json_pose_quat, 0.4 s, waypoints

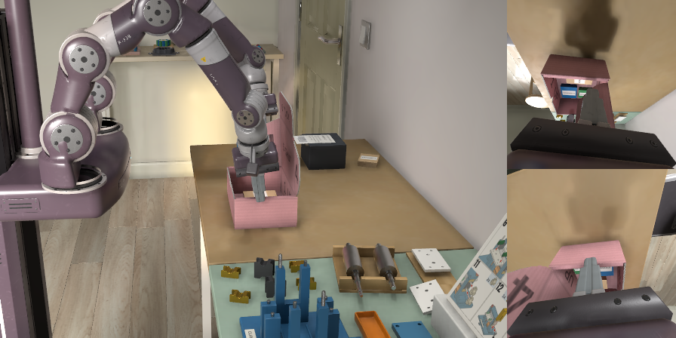R 451 -109 87, 13 25 -96, -99 -2 -14, 0. L 487 120 134, 13 -44 -89, 99 2 14, 0. Base. Camera 302 -1457 646, 9 93 -34, 100 -10 1
{"right": {"position": [0.451, -0.109, 0.087], "rotation": [0.134, -0.713, 0.687, 0.040], "gripper": 0.000}, "left": {"position": [0.487, 0.120, 0.134], "rotation": [0.208, 0.693, 0.682, -0.109], "gripper": 0.000}, "base": [0.000, 0.000, 0.000]}

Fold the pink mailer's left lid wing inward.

{"right": {"position": [0.449, -0.108, 0.072], "rotation": [0.127, -0.713, 0.688, 0.040]}, "left": {"position": [0.477, 0.112, 0.099], "rotation": [0.200, 0.693, 0.684, -0.115]}}
